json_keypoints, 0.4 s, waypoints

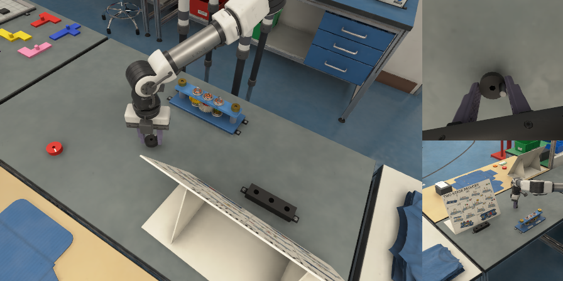R 747 162 29, 1 0 -100, -50 86 -1, 39. Base. Camera 1101 515 662, -56 -26 -79, -51 86 9
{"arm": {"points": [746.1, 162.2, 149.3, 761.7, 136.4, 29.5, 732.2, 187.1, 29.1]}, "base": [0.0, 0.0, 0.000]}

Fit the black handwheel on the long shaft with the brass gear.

{"arm": {"points": [661.9, 202.4, 212.2, 670.4, 195.2, 92.3, 654.1, 207.3, 92.1]}, "base": [0.0, 0.1, 0.000]}
